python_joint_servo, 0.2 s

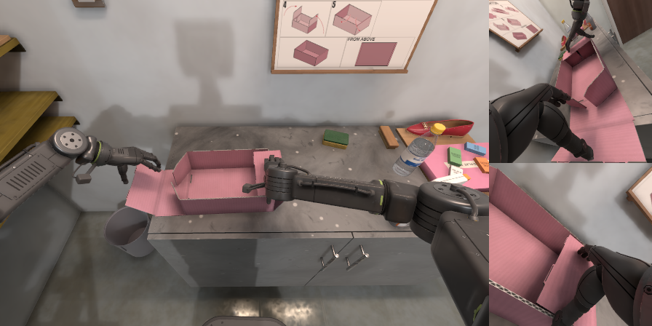R joints 58 30 -91 102 16 -72 86, 519 -60 884, 10 0 -100, 99 -1 10, 81, tips 13 -32 88, 17 110 90, 3 111 90, -11 111 87, -26 105 69. L joints 35 59 -43 82 103 -59 -62, 510 319 922, 4 -8 -100, -45 89 -9, 81, tips 13 11 103, 18 -87 105, 3 -90 106, -10 -90 102, -24 -88 86. Torso joints 804. Base. Head 2 51. Camera 122 3 1468, 63 2 -78, 3 -100 0
right.servo_j([1.011, 0.527, -1.580, 1.774, 0.277, -1.262, 1.503])
right.gripper.move(0.081)
right.move_thumb(0.013, -0.032, 0.088)
right.move_index(0.017, 0.110, 0.090)
right.move_middle(0.003, 0.111, 0.090)
right.move_ring(-0.011, 0.111, 0.087)
right.move_little(-0.026, 0.105, 0.069)
left.servo_j([0.608, 1.034, -0.743, 1.432, 1.790, -1.035, -1.088])
left.gripper.move(0.081)
left.move_thumb(0.013, 0.011, 0.103)
left.move_index(0.018, -0.087, 0.105)
left.move_middle(0.003, -0.090, 0.106)
left.move_ring(-0.010, -0.090, 0.102)
left.move_little(-0.024, -0.088, 0.086)
torso.move(0.804)
base.move(0.000, 0.000, 0.000)
head.move(0.027, 0.894)

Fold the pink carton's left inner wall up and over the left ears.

right.servo_j([0.993, 0.512, -1.590, 1.732, 0.261, -1.238, 1.514])
right.move_thumb(0.016, -0.027, 0.092)
right.move_middle(0.005, 0.094, 0.098)
right.move_little(-0.026, 0.105, 0.070)
left.servo_j([0.582, 1.023, -0.698, 1.270, 1.901, -1.114, -1.317])
left.move_index(0.018, -0.089, 0.104)
left.move_middle(0.003, -0.090, 0.105)
torso.move(0.803)
head.move(0.028, 0.893)
